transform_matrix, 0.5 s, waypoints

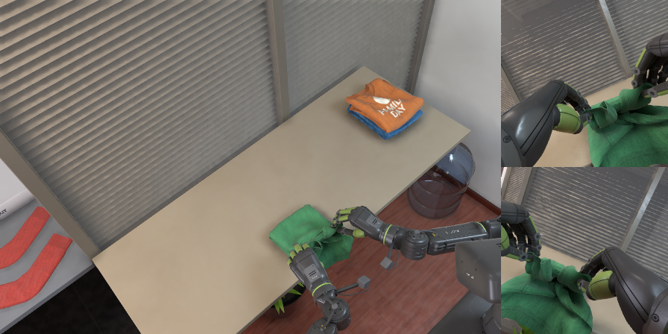R 484 -80 79, 63 35 -70, 74 1 67, 0, tips 16 43 122, 22 58 126, 4 57 125, -13 51 122, -27 54 110. L 490 44 82, 64 -33 -69, -73 0 -68, 0, tips 17 -43 122, 21 -58 125, 4 -55 125, -12 -51 122, -28 -53 110. Base. Camera 35 439 1290, 53 -31 -79, -63 -77 -12
right matrix: -0.241 0.742 0.625 0.484 0.935 0.006 0.354 -0.080 0.259 0.670 -0.695 0.079; gripper: 0.000; thumb: 0.016 0.043 0.122; index: 0.022 0.058 0.126; middle: 0.004 0.057 0.125; ring: -0.013 0.051 0.122; little: -0.027 0.054 0.110
left matrix: -0.226 -0.731 0.644 0.490 -0.943 0.000 -0.332 0.044 0.243 -0.683 -0.689 0.082; gripper: 0.000; thumb: 0.017 -0.043 0.122; index: 0.021 -0.058 0.125; middle: 0.004 -0.055 0.125; ring: -0.012 -0.051 0.122; little: -0.028 -0.053 0.110
base: 0.000 0.000 0.000

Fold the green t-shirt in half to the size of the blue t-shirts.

right matrix: -0.261 0.691 0.674 0.486 0.935 0.006 0.355 -0.080 0.241 0.723 -0.648 0.056; thumb: 0.016 0.052 0.119; index: 0.021 0.049 0.123; middle: 0.004 0.054 0.123; little: -0.027 0.053 0.110
left matrix: -0.248 -0.679 0.691 0.492 -0.942 0.004 -0.335 0.044 0.225 -0.734 -0.641 0.058; thumb: 0.017 -0.051 0.119; index: 0.020 -0.049 0.122; middle: 0.004 -0.053 0.124
